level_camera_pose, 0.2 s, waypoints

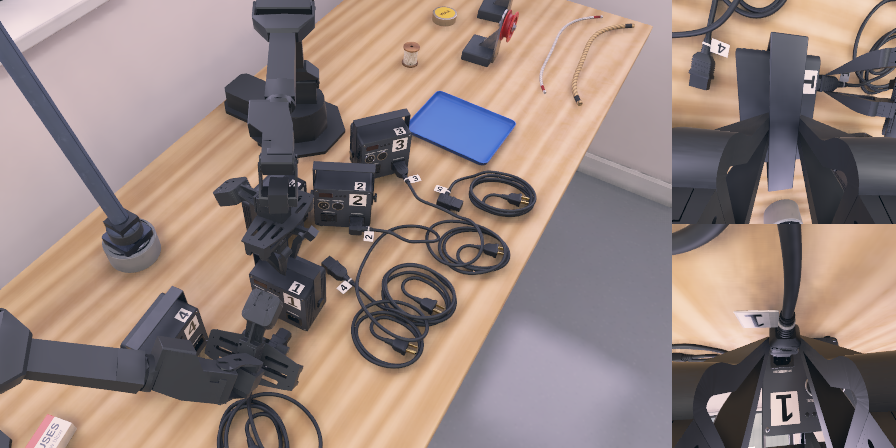R -102 889 463, 26 72 64, -92 -2 40, 25. L -86 800 562, -1 98 -20, -46 -18 -87, 18. Camera 928, 0 78 63, 100 0 0
R474722366526572564408498540025 L478700391499598480454482413018

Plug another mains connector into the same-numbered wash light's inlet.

R477721369526573563408499539016 L478700390499598481453483413008
